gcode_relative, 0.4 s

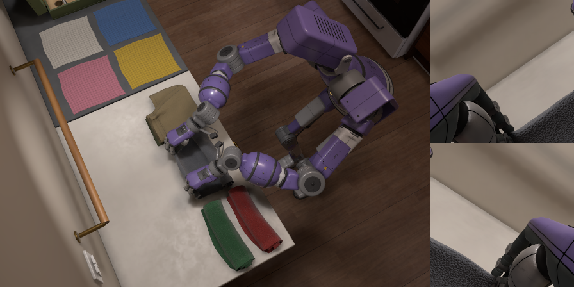R 700 -86 884, 30 2 -95, 95 -4 30, 0, tips 15 36 125, 21 52 126, 4 51 127, -13 48 122. L 706 75 883, 30 -4 -95, -95 3 -30, 0, tips 14 -37 124, 22 -52 126, 4 -49 126, -12 -47 122. Base. Camera 879 619 2415, -20 -39 -90, -89 46 0

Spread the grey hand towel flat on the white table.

T1 G91 G1 X-27.8 Y0.2 Z27.2 A0.2 B-1.0 C0.4 S0.0
T2 G91 G1 X-28.2 Y-0.3 Z27.9 A0.1 B-1.1 C0.1 S0.0
